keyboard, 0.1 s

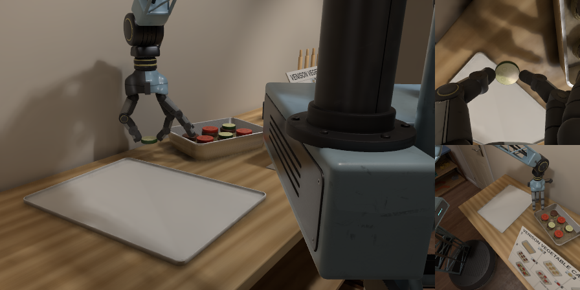R -184 313 1068, 1 100 1, 98 -1 21, 39, tips 0 -33 176, 30 119 162, 0 30 178, -30 114 165. Camera 398, 1 31 95, 100 -2 0

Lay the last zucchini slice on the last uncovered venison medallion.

> d13 r4 w18 e1 x15
